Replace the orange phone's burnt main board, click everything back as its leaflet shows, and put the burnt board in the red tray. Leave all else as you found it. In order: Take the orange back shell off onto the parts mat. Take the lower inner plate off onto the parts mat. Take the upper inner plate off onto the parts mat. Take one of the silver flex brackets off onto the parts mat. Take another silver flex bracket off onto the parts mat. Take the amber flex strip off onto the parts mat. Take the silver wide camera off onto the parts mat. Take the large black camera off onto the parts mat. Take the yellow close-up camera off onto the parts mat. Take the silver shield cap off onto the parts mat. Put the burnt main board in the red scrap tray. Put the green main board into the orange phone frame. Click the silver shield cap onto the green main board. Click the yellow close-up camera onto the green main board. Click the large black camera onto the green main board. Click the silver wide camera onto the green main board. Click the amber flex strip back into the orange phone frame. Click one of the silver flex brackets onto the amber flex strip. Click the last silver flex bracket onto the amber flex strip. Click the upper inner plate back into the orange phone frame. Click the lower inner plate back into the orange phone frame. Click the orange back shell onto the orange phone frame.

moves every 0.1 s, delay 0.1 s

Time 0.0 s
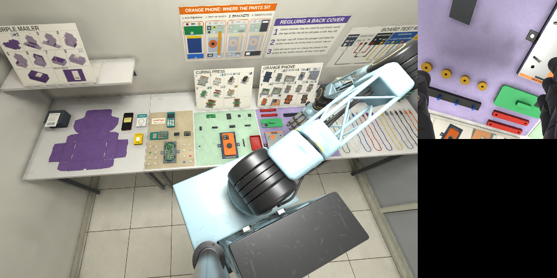C563 R658753412500600500408500461152t500408676i530590678m500590678r470590678e636588351

hold
B495500495
B482500481
R501500498 B466501463
R504499495 B453502449
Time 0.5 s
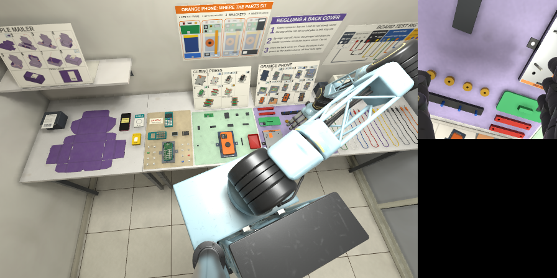C563 R659754412500600500408500461152t500408676i530590678m500590678r470590678e635588352

B448503443
B451502447
B461502459
R497500502 B477501477
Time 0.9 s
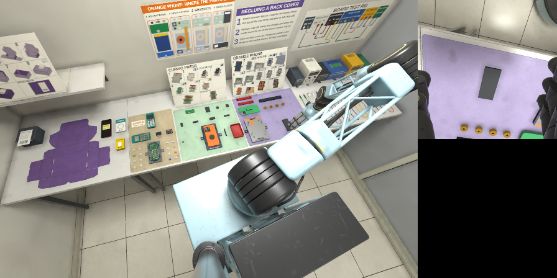C563 R659753413500600501408500461152t500408676i530590678m500590678r470590678e634588355

R498500502
R496500504
hold
hold
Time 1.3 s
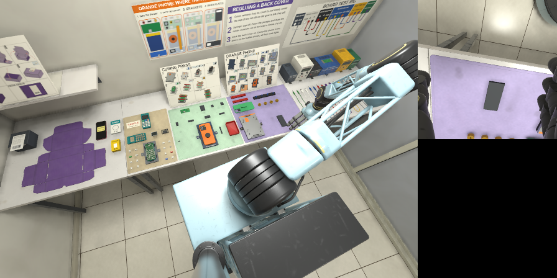C563 R659753412500600500408500461152t500408676i530590678m500590678r470590678e637588350

hold
hold
hold
hold
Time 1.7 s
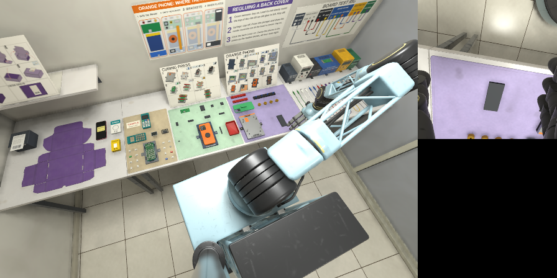C563 R658753412500600500408500461152t500408676i530590678m500590678r470590678e636588351

hold
hold
hold
Re500500499
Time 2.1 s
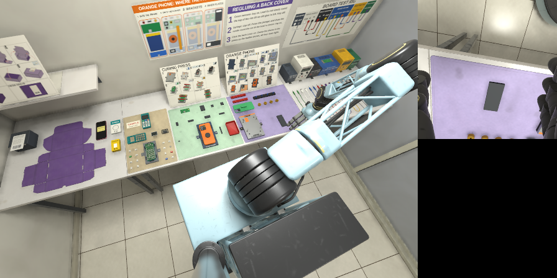C563 R658753412500600500408500461152t500408676i530590678m500590678r470590678e636588351

R500499500e499500499
Re499501498
hold
Re499501497
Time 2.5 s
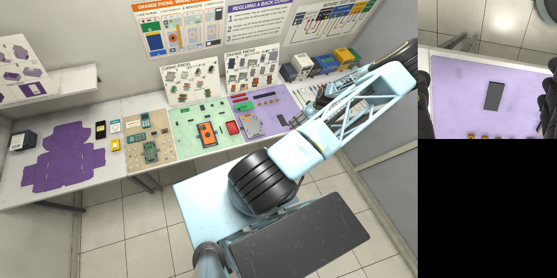C563 R658751412500600500408500461152t500408676i530590678m500590678r470590678e636586351

R500499500e499502497
Re499503496
Re499502496
Re499503495
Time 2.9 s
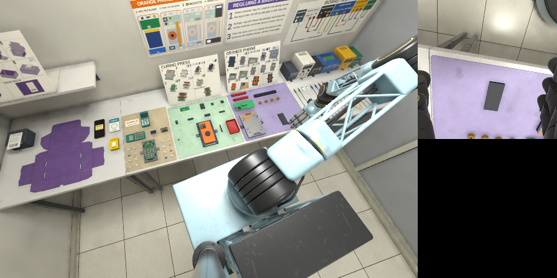C563 R658747412500600500408500461152t500408676i530590678m500590678r470590678e636583350

Re498504495
Re498504494
R500499500e498504494
Re498504494
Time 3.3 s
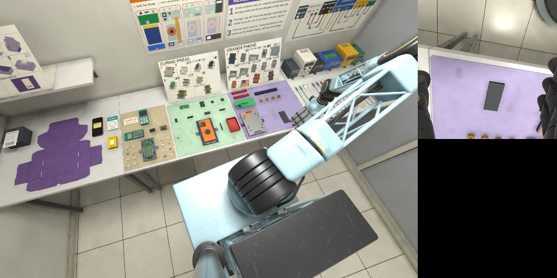C563 R658740413500600501408500461152t500408676i530590678m500590678r470590678e635577348

Re498506494
Re497506493
Re497507493
Re497507493
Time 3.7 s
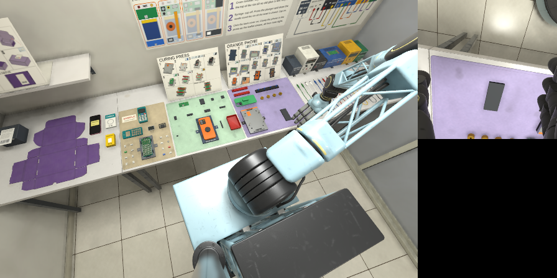C563 R658732412500600501408500461152t500408676i530590678m500590678r470590678e634571345

Re497506493
Re497507493
Re496507493
Re496508492
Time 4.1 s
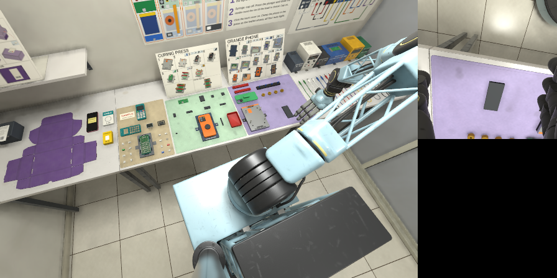C563 R658723412500600501408500461152t500408676i530590678m500590678r470590678e632565342

Re496508492
Re496508492
Re496508493
Re496508493
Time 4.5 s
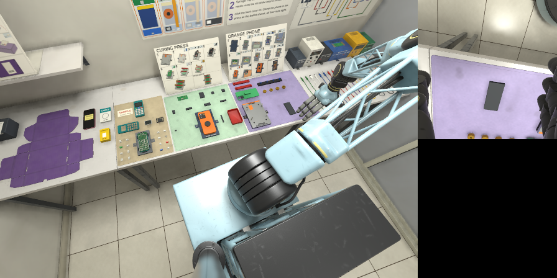C563 R658714413500600501408501461152t500408676i530590678m500590678r470590678e630559339

Re496509493
Re495509493
Re495510493
Re495510492
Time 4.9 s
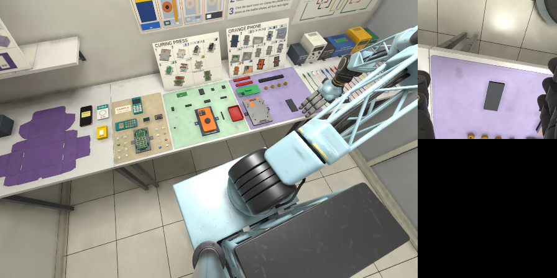C563 R658705412500600500408500461152t500408676i530590678m500590678r470590678e629553337

Re495510492
Re495510493
Re495510493
Re495511493
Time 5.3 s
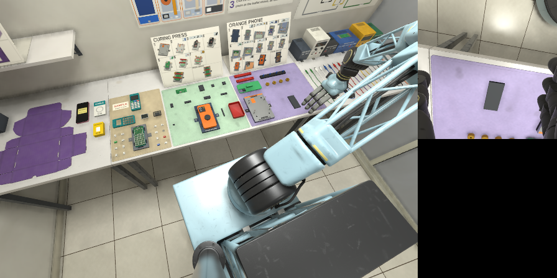C563 R658696413500600501408500461152t500408676i530590678m500590678r470590678e626548333

Re495511493
Re494511493
Re494512493
R500501500e494512493
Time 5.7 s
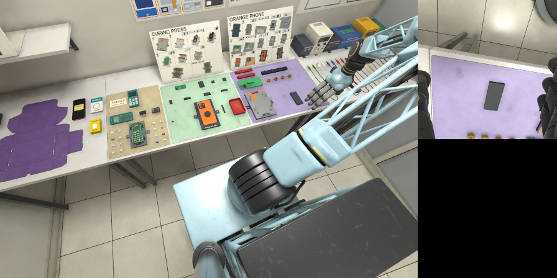C563 R658687412500600501408500461152t500408676i530590678m500590678r470590678e624543330

Re494512493
Re495511494
Re495510495
Re496509496
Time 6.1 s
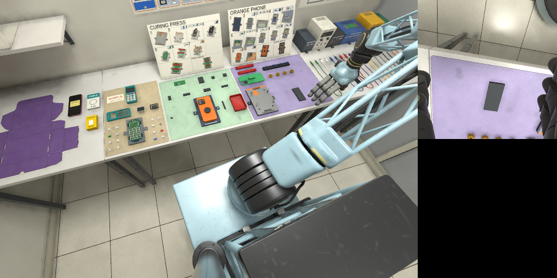C563 R658679412500600501408500461152t500408676i530590678m500590678r470590678e622539328

Re497508496
R500500500e497507496
Re497507497
hold
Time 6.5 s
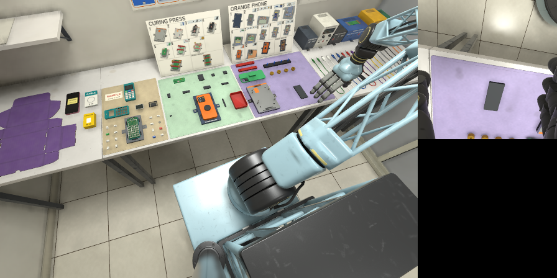C563 R658673412500600501408500461152t500408676i530590678m500590678r470590678e620536326

Re498505498
R499501500
Re498505499
hold
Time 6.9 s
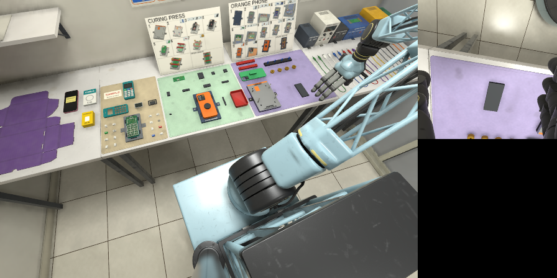C563 R658670412500600500408500461152t500408676i530590678m500590678r470590678e619536325

hold
hold
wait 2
R500500500i500506497r500506497
Ri500517492r500517492
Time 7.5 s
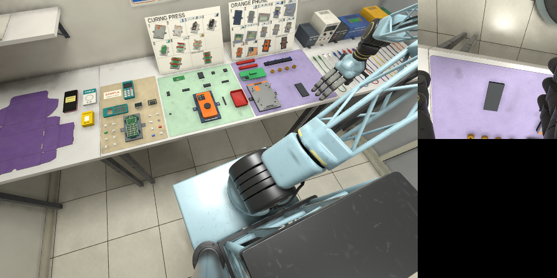C563 R658670412500600500408500461152t500408676i530591678m500590678r470591678e619535325

Ri500522488r500524487
Ri500522487r500526483
Ri500517488r500518486
Ri500513490r500511491
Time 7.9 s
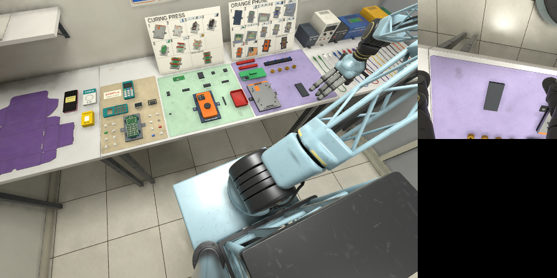C563 R658670412500600500408500461152t500407676i530616665m500590678r470617663e619535325

hold
hold
R493500503500496500500t500502500m500499500
R486500507500493500500t500505500m500495500
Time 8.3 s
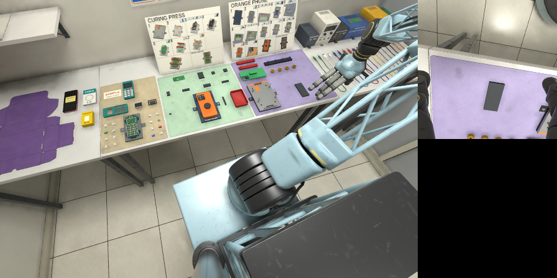C563 R658670412500600500408500461152t500407676i530623658m500590678r470625657e619535325

R476500512500490500500t500508500m500492500
R471500514500490500500t500510500m500490500
R463500516500490500500t500510499m500490499
R457500517500490500500t500509499m500490499
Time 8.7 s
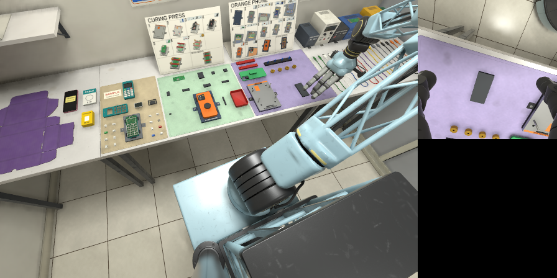C563 R649670417500600500414500449138t500417676i530623658m500579679r470625657e617534327

R451500519500489500500t500507500m500490500
R449501517500489500500t500506500m500490500
R449500516500488500500t500507500m500489500
R448500514500488500500t500507500m500489500
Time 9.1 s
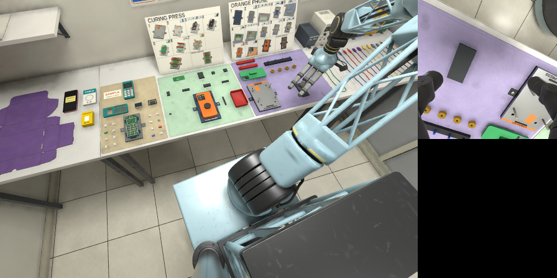C563 R629670424500600500423501436117t500426676i530623658m500567678r470625657e611532332

R448499512500488501500t500508500m500489500
R449500510500488501500t500508500m500489500
R449500508500488500500t500509500m500489500
R449500507500488500500t500509499m500489495
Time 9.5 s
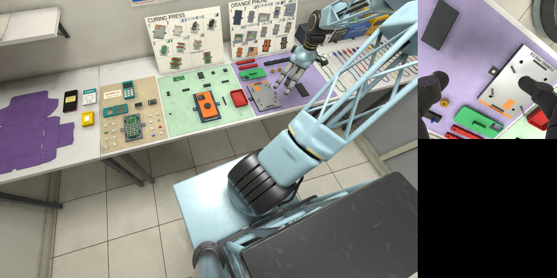C563 R608670429500600501435500424095t500435676i530623658m500553678r470625657e605530337

R448500506500488500500t500509500m500488490e488498509
R450500504500488501500t500509500m500489486e489499509
R450500501499488501500t500509500m500490487e487498509
R450500500500487500500t500509498m500496493e485496509
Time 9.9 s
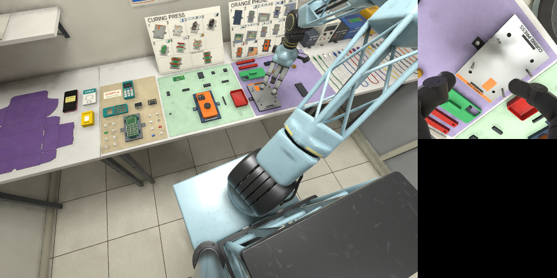C563 R588670431500600500449500414069t500445676i530623658m500537666r470625657e599528341

R450500498500487500500t500510493m500497497
R452500497500488501500t500511488m500499499
R452500495500488501500t500511484
R452500494500488500500t500505491
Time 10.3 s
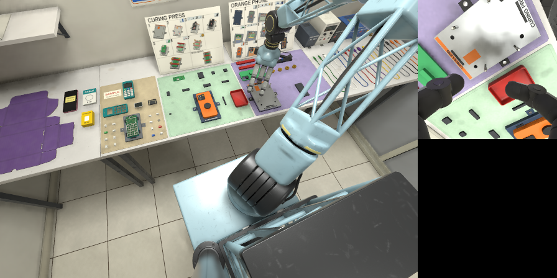C563 R568670431500600500465500406051t500458667i530623658m500533661r470625657e593527344

R452500492500488500500t500502495
R454500491500488500500t500501497
R455500489499488501500t500502498
R455500488499488501500t500500502i500501499m500498499
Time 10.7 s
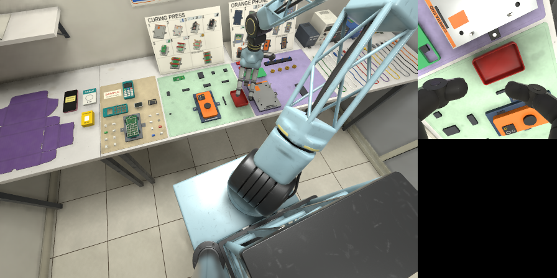C563 R549670427501600501481501402046t500463658i530623658m500533660r470625657e586525347

R456500486500488500500t500502503i500499501m500493498r500496504
R457500485500488500500t500501500i500501499m500501500r500500501
R458501483500488500500i500502498m500502501
R459503483500489501500t500501498
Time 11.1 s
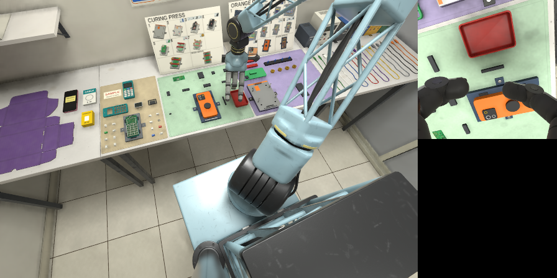C563 R531670422501600500498500400042t500465659i530623659m500530660r470624658e579523350

R460506481500489501500m500501500
R462509481500489500500i500503497r500502498
R466516481499489500500
R468522482499490500500e488510518
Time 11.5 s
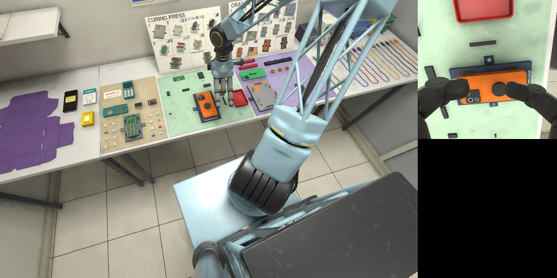C563 R515673414501600500514500401043t500465658i530622659m500532660r470623658e572523353

R474526483500490501500
R478526485500491501500
R485524490
R491522493500498500500
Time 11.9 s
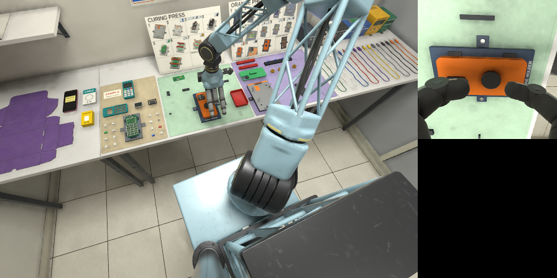C563 R505683408500600500527500404043t500465658i530622659m500532660r470623659e567527360

R496517497
R498511499
R500506500
hold
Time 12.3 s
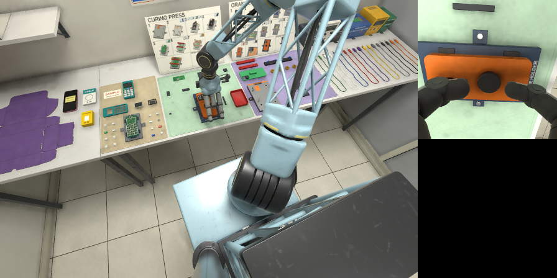C563 R503689407500600500527500404043t500465658i530622659m500532660r470623659e564530365

hold
hold
hold
R494509497
R489517494
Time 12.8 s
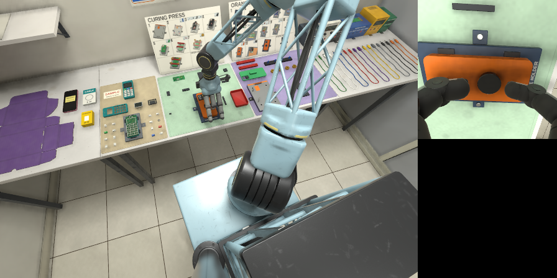C563 R503690407500600500527500404043t500465658i530622659m500532660r470623659e563530366

R490520494
R496515497
R501508499
hold
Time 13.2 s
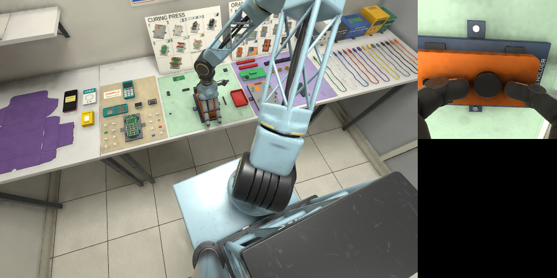C563 R500697405500600500527500404043t500465658i530622659m500532660r470623659e559534370

hold
R500500500
hold
hold
R500501500
R500502500
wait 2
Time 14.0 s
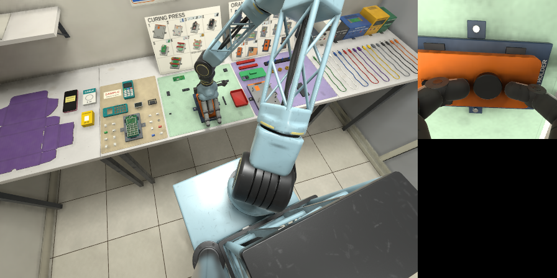C563 R500697405500600500527500404043t500466657i530622659m500532659r470623659e559534371

Rt500504501i500502498m500497501r500502498
Rt500506501m500496501
hold
Rt500505500i500503497m500495500
Rm500495500
Rt500501499m500496499
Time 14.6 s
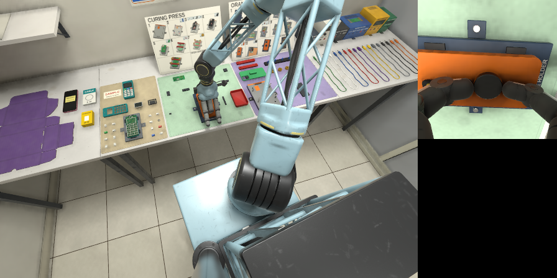C563 R500697405500600500527500404034t500471658i530621660m500529660r470622660e559534371

Rt500507496i500501499m500485494r500499500
Rt500514493i500497502m500475487r500496503
Rt500516492i500494505m500473485r500493506
Rt500517492i500493505m500473486r500494504
R500500500i500495503m500473486r500495503
